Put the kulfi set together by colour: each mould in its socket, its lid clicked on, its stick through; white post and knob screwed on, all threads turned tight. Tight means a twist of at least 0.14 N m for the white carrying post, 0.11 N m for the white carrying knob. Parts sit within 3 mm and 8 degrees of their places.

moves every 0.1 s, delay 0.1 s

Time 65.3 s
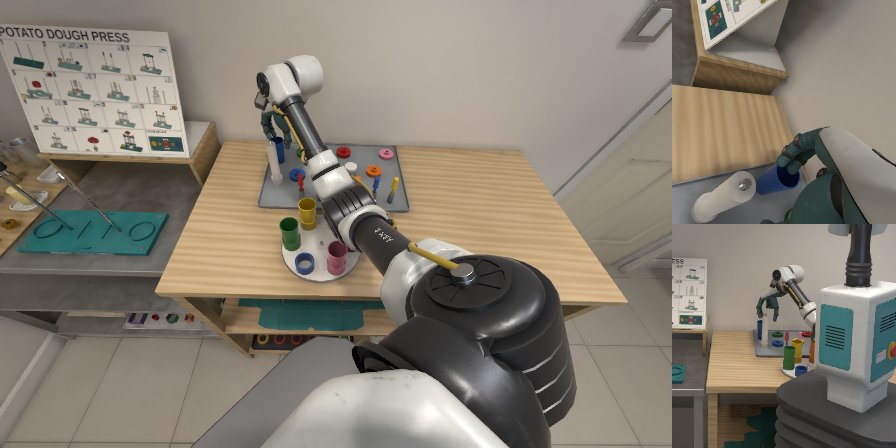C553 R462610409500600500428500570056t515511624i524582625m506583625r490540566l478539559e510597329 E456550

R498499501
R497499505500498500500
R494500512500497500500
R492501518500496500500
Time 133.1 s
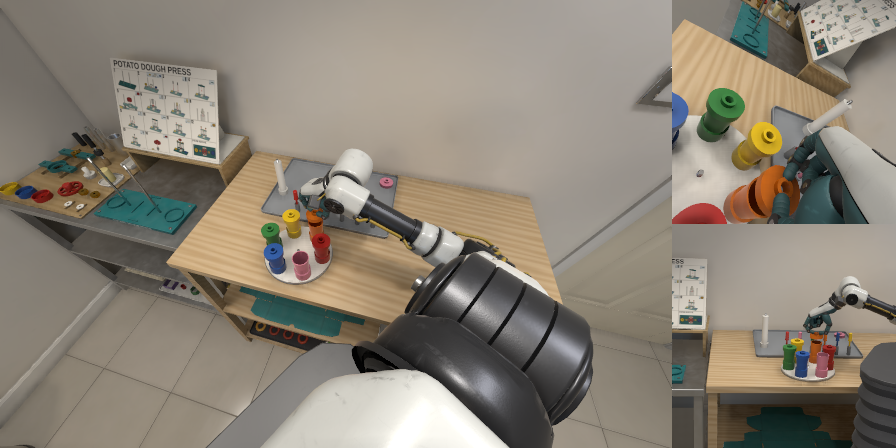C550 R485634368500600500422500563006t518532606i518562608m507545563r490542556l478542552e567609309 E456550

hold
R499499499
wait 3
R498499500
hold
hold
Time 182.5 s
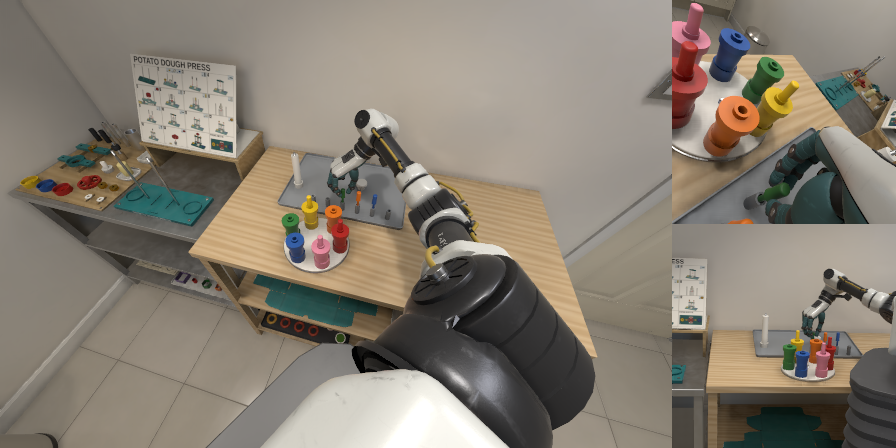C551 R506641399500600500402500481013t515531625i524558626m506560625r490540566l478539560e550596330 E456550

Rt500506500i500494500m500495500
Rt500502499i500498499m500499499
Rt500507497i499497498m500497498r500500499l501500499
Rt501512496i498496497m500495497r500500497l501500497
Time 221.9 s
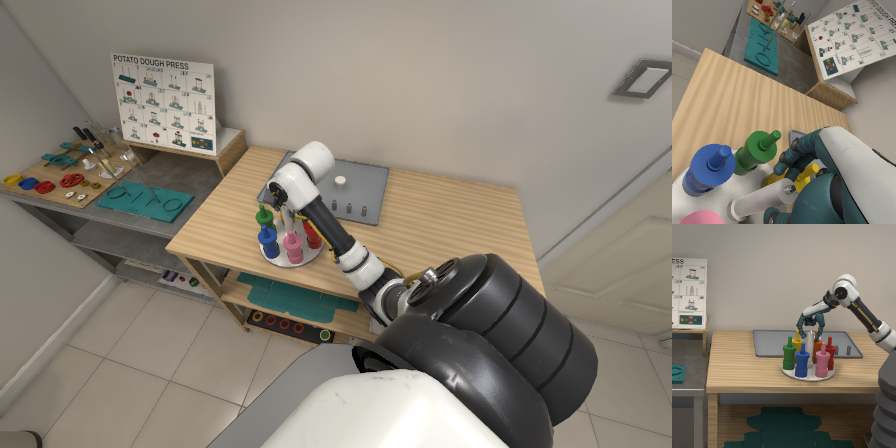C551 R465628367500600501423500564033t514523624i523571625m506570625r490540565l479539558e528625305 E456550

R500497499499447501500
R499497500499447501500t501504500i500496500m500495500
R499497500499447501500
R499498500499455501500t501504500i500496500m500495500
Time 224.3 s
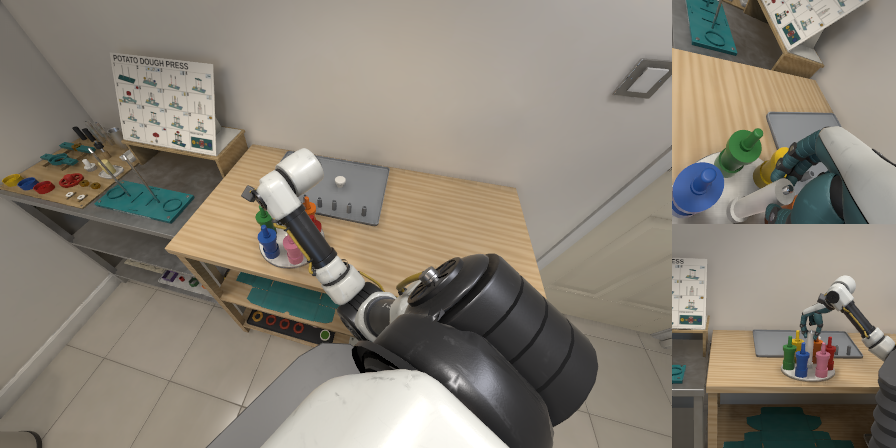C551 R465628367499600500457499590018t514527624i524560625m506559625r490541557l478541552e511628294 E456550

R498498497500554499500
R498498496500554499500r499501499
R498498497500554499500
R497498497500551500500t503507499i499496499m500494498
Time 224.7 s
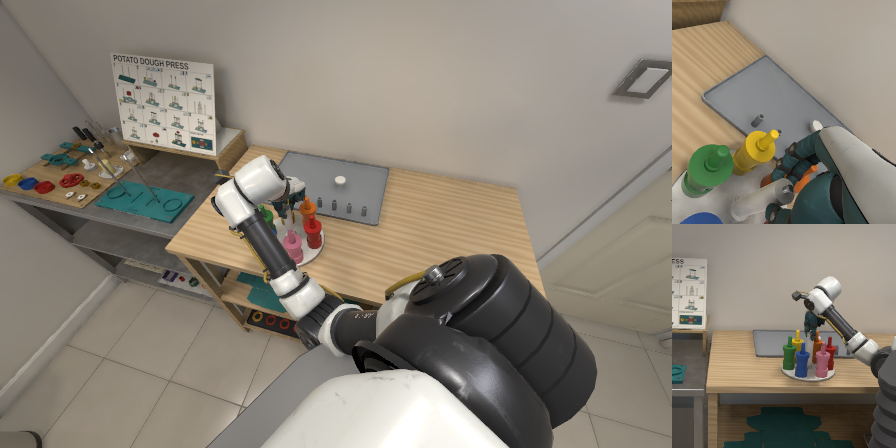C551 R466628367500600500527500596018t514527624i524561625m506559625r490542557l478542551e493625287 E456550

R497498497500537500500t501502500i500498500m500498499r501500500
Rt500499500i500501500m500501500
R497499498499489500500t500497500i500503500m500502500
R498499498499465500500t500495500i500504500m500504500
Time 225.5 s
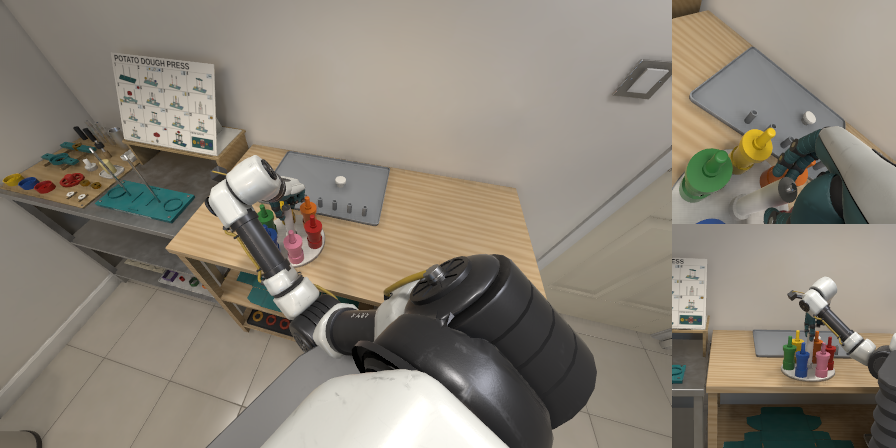C550 R465628367500600500530500595031t514523624i524568625m506568625r490541558l478542552e494625287 E456550

R500498499500447501500r500500502l500500503
R500498498500448501500r500500502l500500503
R500498498500449501500m500499500r500500502
R499498498500449500500r500500502
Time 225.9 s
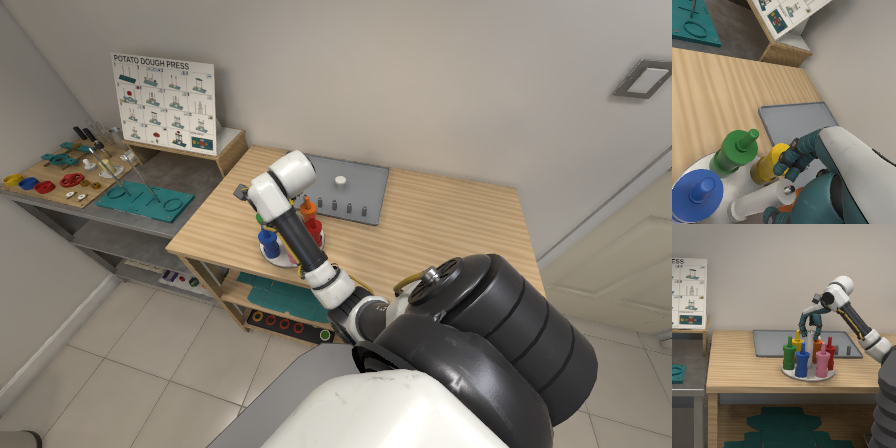C550 R465628367500600500453500588032t515523624i524570625m506571625r490541563l478540558e512628295 E456550

R499498498500448500500r500500502l500500501
R499499498499448501500
R500499499498447501500r500499501
R500498499498447501500t500501500i500497500m500498500
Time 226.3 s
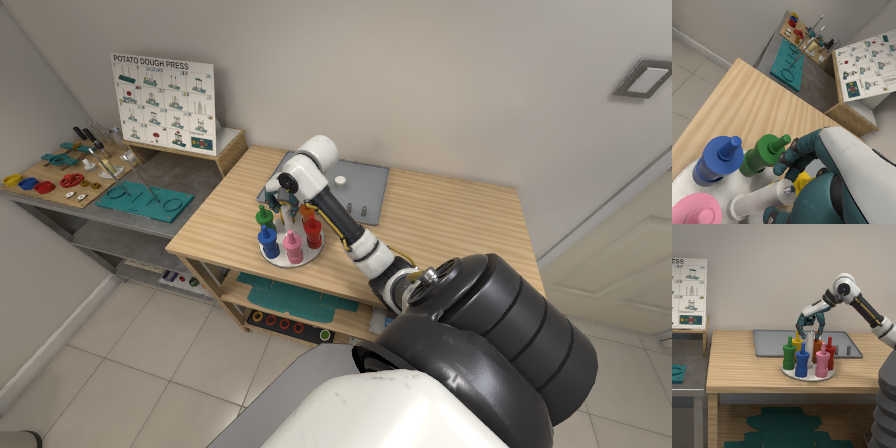C551 R465628367501600501407500537032t515523624i524570625m506571625r490541565l478539559e533621310 E456550

R500498499499447501500t500504500i500495500m500495500
R500498499499447501500i500495500
R499497500499459500500i500495500m500495500
R499497499500477500500t500503500i500495500m500495500
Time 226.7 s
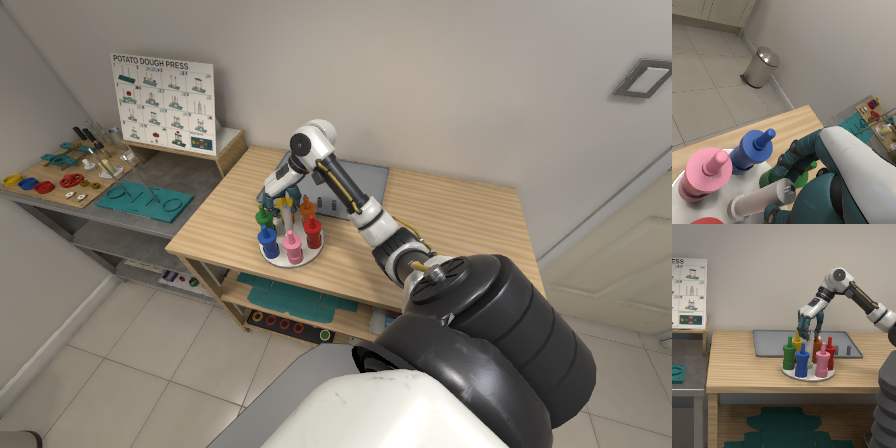C551 R465628366500600500403500475027t515525624i524567625m506567625r490540566l478539559e531613321 E456550

R500498499500492500500t500498500i500495500m500495500
R501498498i500494500m500495500
Ri500498500m500495500
Rt500501500i499498499m501500500
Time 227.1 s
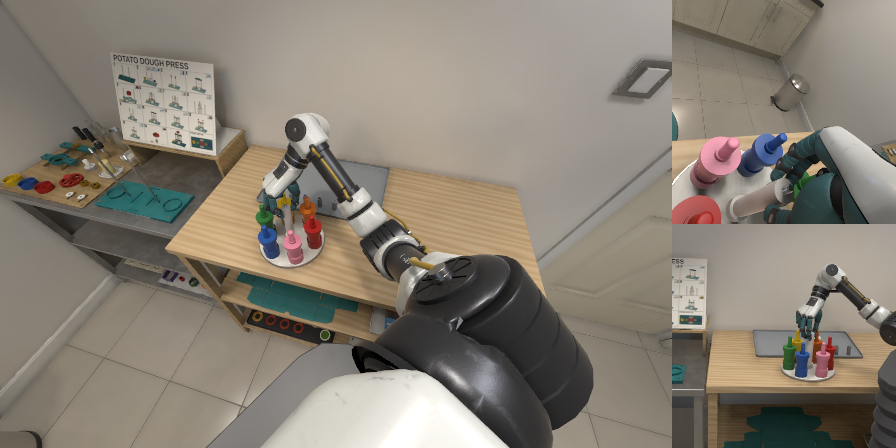C551 R465628366500600500415500448021t515525624i524561626m506561625r490540566l478539559e526611323 E456550

Rt500506499i499496498m500499498
R501499499500506500500t501510498i499494498m500497498r500500497l501500497
R501499499500524500500t501510498m500496498
R501498499500542500500i499494498r500500497
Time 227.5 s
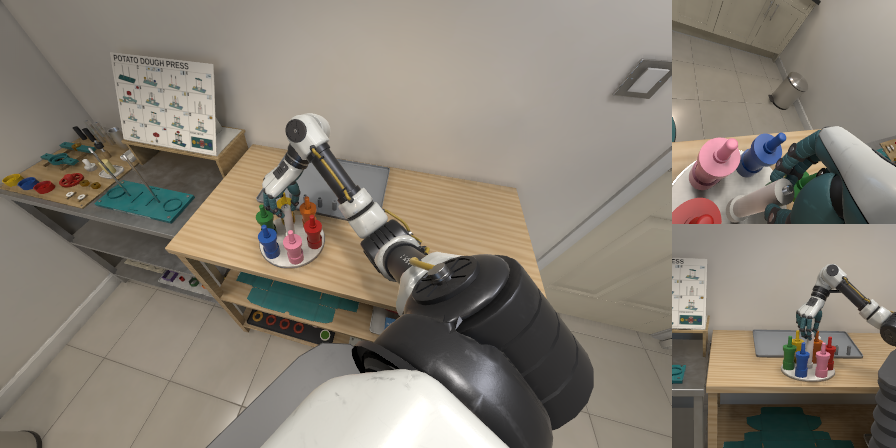C551 R465628366500600500412500453018t515527624i524560625m506560625r490540564l479539558e527611323 E456550

R500498498500551500500t501509498i498493498m500495498r500500497l501501498
R500498498500554500500t502509498l501501498
R499498498501554500500m499494498r500500497l500500498
R499498498501554500500t503509498r500500497l500500498
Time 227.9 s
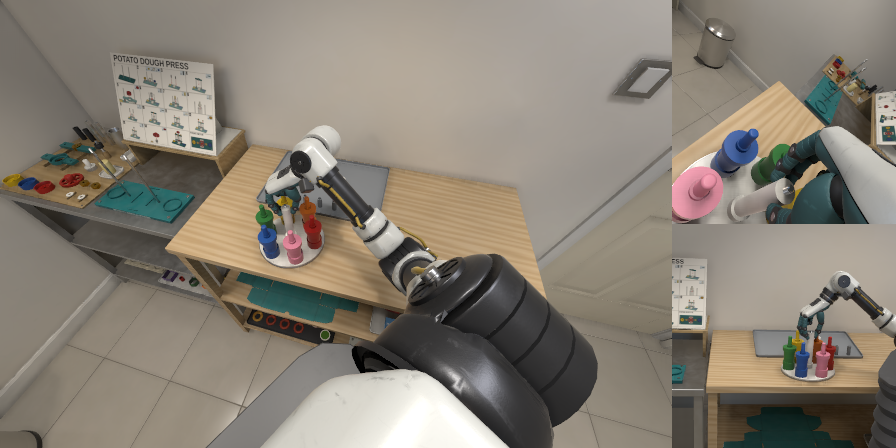C551 R465628367500600499402500518018t514527624i524560626m507561625r490540561l479540555e536617316 E456550

R499498498501552500500l500500498
R500498498500552500500
R500498498500552500500r500501498l500501498
R499498497500552499500
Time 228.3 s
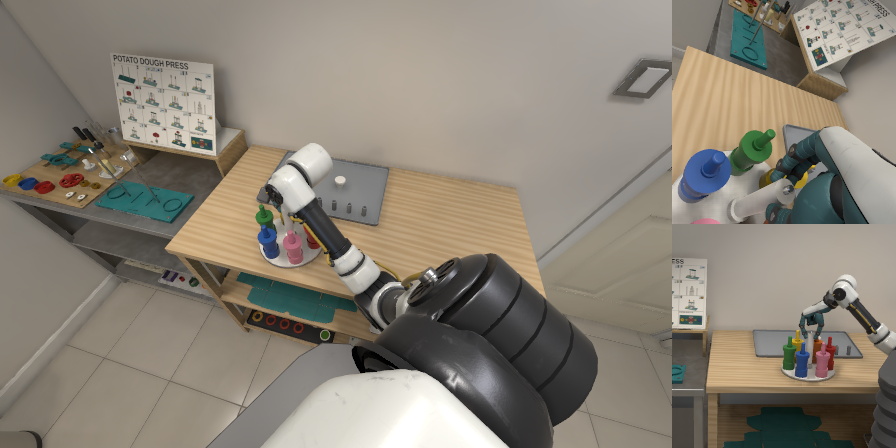C551 R465628367499600500437499577018t514527624i523560626m506560625r490540558l479540553e523627301 E456550

R499498497500552499500
R499498497500553499500r500501499l500501499
R499498497500554499500
R498498497500554499500
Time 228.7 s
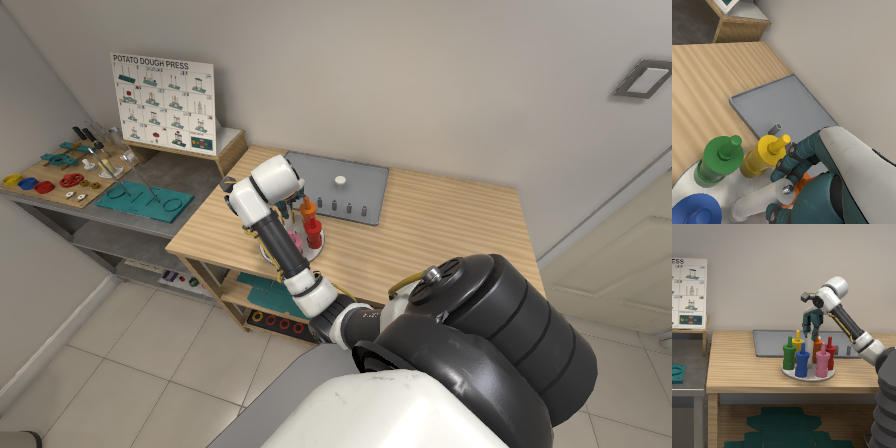C551 R466628367499600500502500600018t514527624i523560626m506560625r490541557l478541551e501627289 E456550

R498498497500554499500i499492498r499502499
R498498497500551499500t503507498i499494498m500496498r500501500
R498498497500535499500t501502499i500498499m500498499
R498498497500515500500t500499500i500501500m500501500r500499500
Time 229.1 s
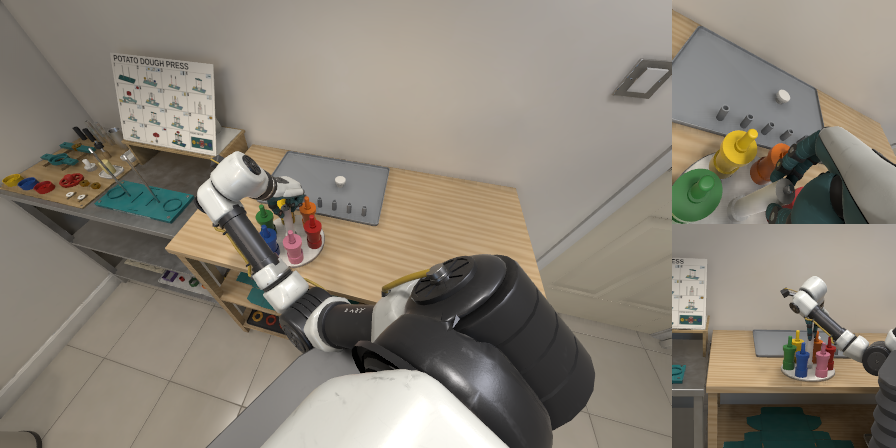C551 R466628367500600501565499576018t514527624i524560626m506561625r490542556l478542551e488621290 E456550

R498499497499486500500t500497500i500503500m500503500r500499500
R498499497499463500500t500495500i499505500m500504500
R499499498499450500500t501495500i500510499m500509499r500499504l500498504
R500498499500446500500t501499500i500508499m501508499l500499503
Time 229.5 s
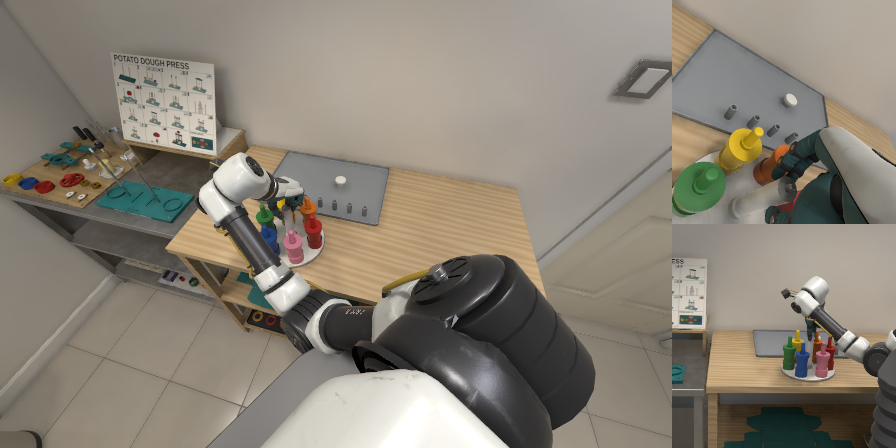C551 R466628367500600500553500585025t514524624i524564626m506565626r490541556l478542551e489622289 E456550

R500498499501447500500t501501501i500504500r500499507l501498506
R500498499501447501500m500501500l501500503
R500498498500448501500i500499500m500498500r500500504l500500503
R500498499500448500500m500498501r500500502l500500502
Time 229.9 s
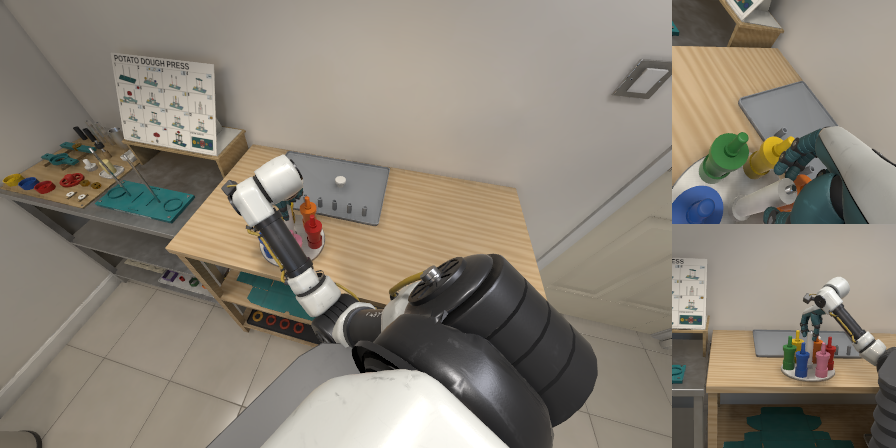C550 R465628367500600500475500597033t515523624i523571626m506572625r490540564l479540557e502628289 E456550

R500498498500449500500r500500502
R500498498499449500500
R500499498499448501500l500500501
R500499499499448501500
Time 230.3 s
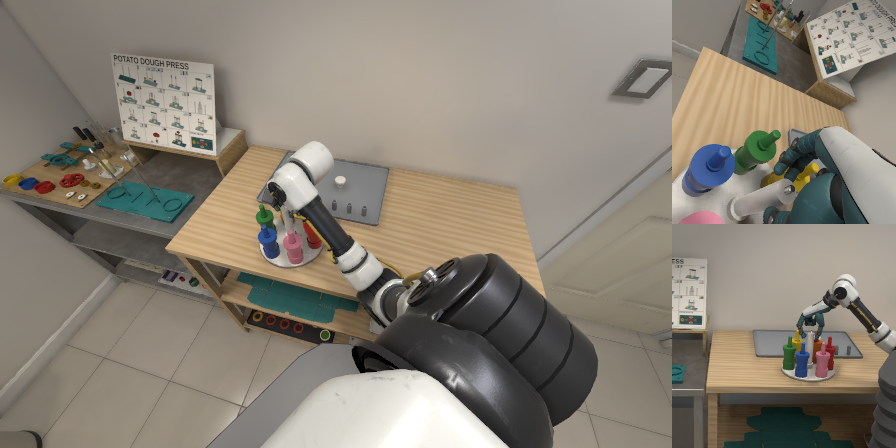C550 R465628367501600501424500565032t515523625i524571625m506570626r490540566l479540558e525626303 E456550

R500499499499448501500
R499497499499448500500t500504500i500497500m500496500
R500498499499447500500t500505500i500496500m500494500l501499501
R500498500499448500500t500505500i500496500m500494500
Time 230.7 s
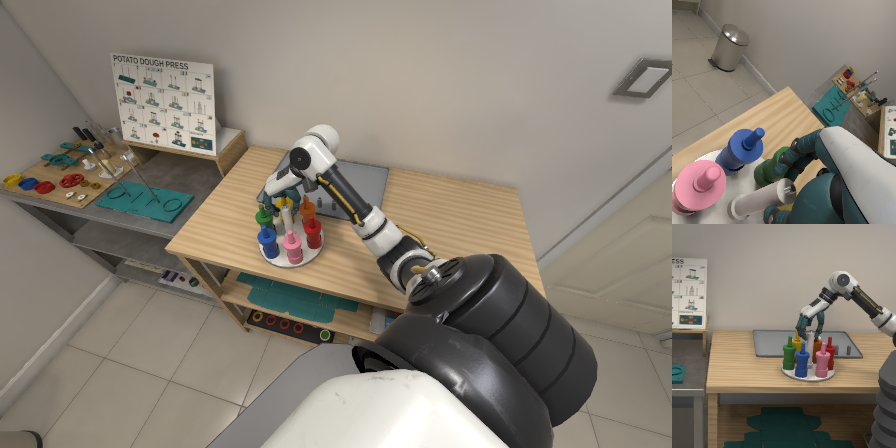C551 R465628366501600501400501491028t515525625i524569625m506568626r490540566l478540559e535616316 E456550

R500498500499461501500t500500499i500496500m500494500
R499497499499479501500i500496500m500494499
R500498499499493500500i500496500m500494499
Ri500496500m500494500
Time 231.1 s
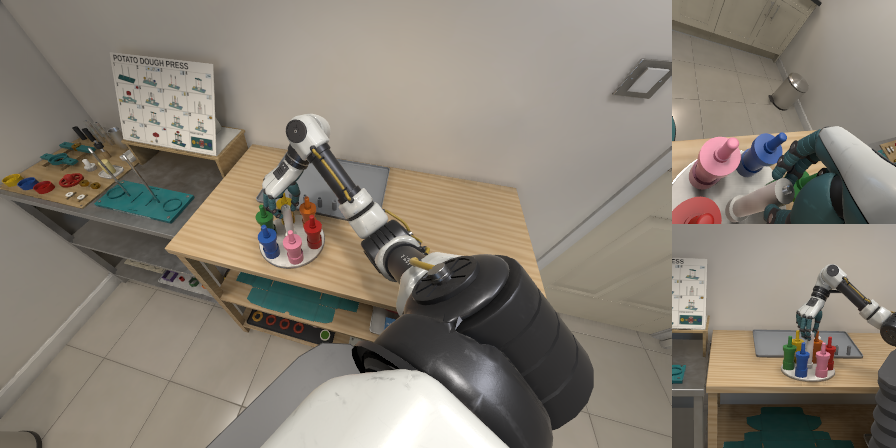C551 R465628366499600500414499448022t515525624i524564625m506561625r490540566l479539560e527611323 E456550

Rt500499500i500496500m499500500
Ri500495500m500500499
Rt500501500i500499500m500497499
R500498499500508500500t500505500i499498499m500495499r500500499l500500499
R501499499500526499500t500510498i499496498m500493498r500500497l500500497
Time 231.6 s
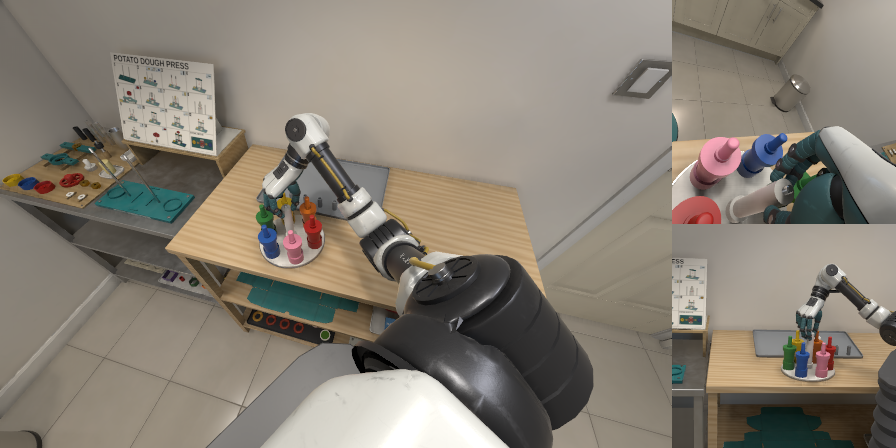C551 R465628366499600500415499448021t515524624i524561626m506560625r490540566l479539560e526610323 E456550

R501499499501543499500t501510498m500493497l501500497
R501499498501552500500t501510498i499495499m500492497r500500497
R500498498500554501500r500500497l501500497
R500499498500554501500i499495498
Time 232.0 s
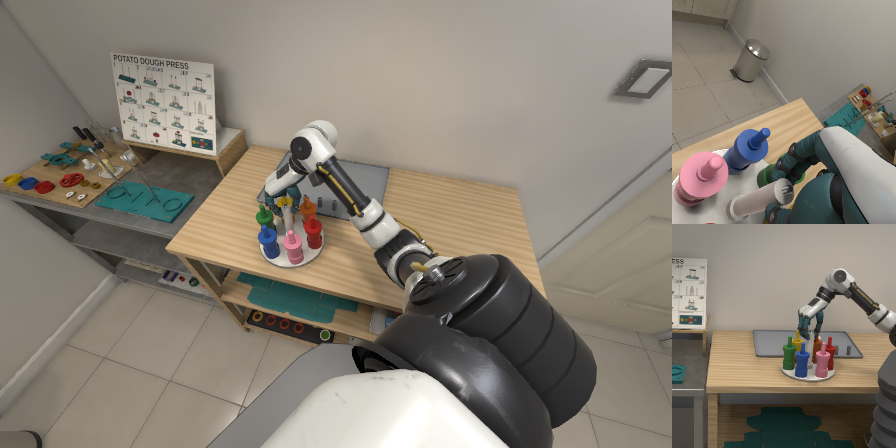C551 R465628367500600500400500493018t515527624i524561625m507559626r491540563l480539557e535615318 E456550

R500499498500553500500t502509498r500500497l500500498
R500499497500553499500m499492496r499500497l500500498
R499498497500552499500
R499498497500551499500
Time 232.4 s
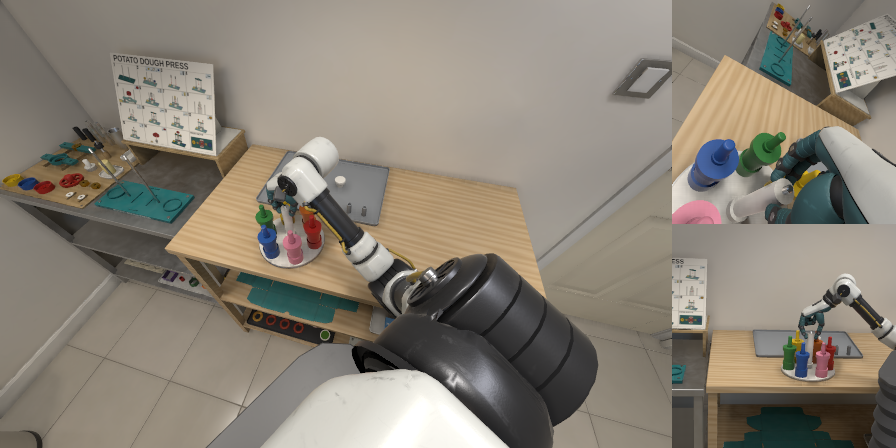C551 R465628367499600500420500560018t514527624i524560625m507559626r491540559l479539554e528625305 E456550

R499498497500551499500r500501498l500501499
R499498496500553499500
R499498496500554499500
R499498496500554499500t503509498r500501499l500501499
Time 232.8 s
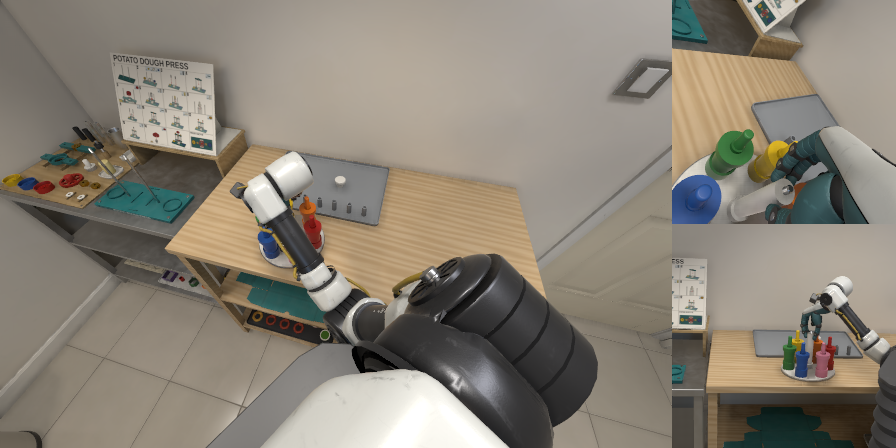C551 R465628367499600500477500597018t514527624i524560625m506560626r490540557l479540552e505628291 E456550

R498498497500554499500
R497498497500554499500
R497498497500549499500t502506498i499496499m500494497r500501500
R497498497500533500500t501502500i500499500m500498500r499500500
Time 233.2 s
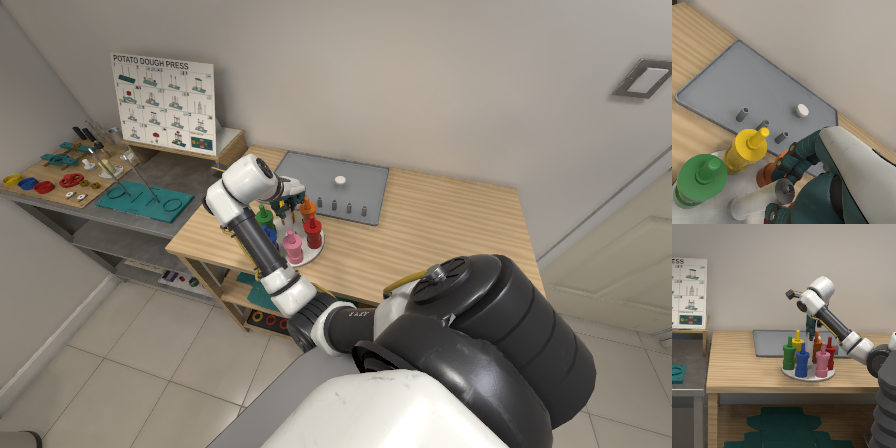C551 R466628367500600500547500588018t515527624i524561625m506560626r490541557l478541552e490623288 E456550

R497498497500512500500t500499500i500501500m500501500r500499500
R497499498500483500500t500496500i500503500m500503500r500499500
R498499498500461500500t500494500i500506500m500505499r500500501l500500501
R499499497500449500500t500496501i500508500m500509499r500500503
